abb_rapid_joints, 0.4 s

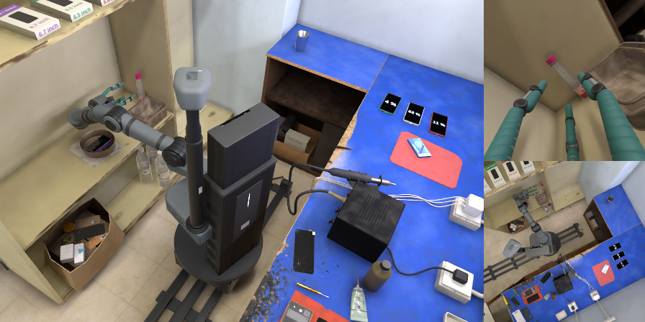R joints -23 -3 69 52 -115 111 -94, 749 -5 663, 31 -94 -15, -95 -32 -1, 76. Torso joints 350. Base. Camera -676 608 1835, 46 -49 -74, -67 -74 7
MoveAbsJ [-22.5,-2.6,69.2,51.8,-115.5,111.3,-94.1], vmax, fine, tool0;
g_MoveTo 76.1;
Set_torso [349.6];
Set_base [0.0,0.0,0.0];

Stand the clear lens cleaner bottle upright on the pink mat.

MoveAbsJ [-22.6,-2.5,70.8,50.5,-116.8,111.4,-93.9], vmax, fine, tool0;
Set_base [-0.1,-0.2,0.0];
